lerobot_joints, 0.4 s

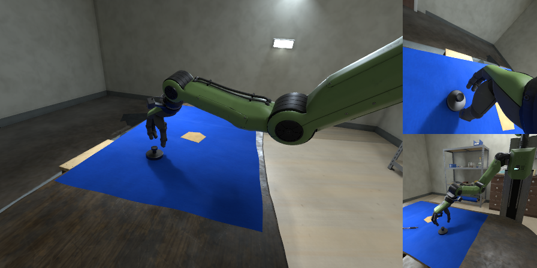R joints 37 22 63 -69 29, 652 -402 647, 0 0 -100, 79 -61 0, 54, tips 15 8 124, 24 76 125, 6 78 125, -10 40 66. Torso joints 505. Camera 393 124 939, 18 -89 -42, -97 -23 7
{"j1.pos": 36.8, "j2.pos": 21.5, "j3.pos": 63.4, "j4.pos": -69.1, "j5.pos": 29.3, "grip.pos": 56, "thumb_x.pos": 15.3, "thumb_y.pos": 8.3, "thumb_z.pos": 124.4, "index_x.pos": 23.9, "index_y.pos": 75.8, "index_z.pos": 125.4, "middle_x.pos": 6.3, "middle_y.pos": 77.9, "middle_z.pos": 125.3, "ring_x.pos": -9.9, "ring_y.pos": 40.1, "ring_z.pos": 66.5, "t1.pos": 505.5}

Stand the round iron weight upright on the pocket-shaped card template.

{"j1.pos": 37.9, "j2.pos": 20.4, "j3.pos": 61.3, "j4.pos": -67.0, "j5.pos": 27.3, "grip.pos": 33, "thumb_x.pos": 15.3, "thumb_y.pos": 20.7, "thumb_z.pos": 124.0, "index_x.pos": 23.4, "index_y.pos": 70.0, "index_z.pos": 124.9, "middle_x.pos": 6.3, "middle_y.pos": 72.0, "middle_z.pos": 124.7, "ring_x.pos": -9.9, "ring_y.pos": 40.1, "ring_z.pos": 65.4, "t1.pos": 505.5}
